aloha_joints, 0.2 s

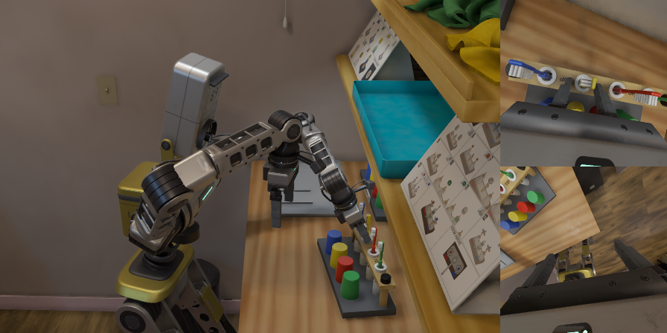R joints 152 33 -118 91 -41 102 -130, 368 -167 1230, 0 0 -100, 0 -100 0, 110. L joints 105 36 -107 102 -109 79 -90, 535 179 973, 45 19 -87, 37 -93 -1, 42. Torso joints 388. Base. Camera 633 -1291 1932, -26 85 -46, 96 29 -1
[1.839, 0.631, -1.873, 1.778, -1.910, 1.379, -1.568, 0.38, 2.661, 0.584, -2.057, 1.591, -0.709, 1.773, -2.272, 1.00, 0.388, 0.000, 0.000, 0.000]

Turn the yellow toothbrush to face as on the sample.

[1.819, 0.618, -1.821, 1.624, -1.710, 1.396, -1.744, 0.38, 2.661, 0.584, -2.057, 1.591, -0.709, 1.773, -2.272, 1.00, 0.388, 0.000, 0.000, 0.000]
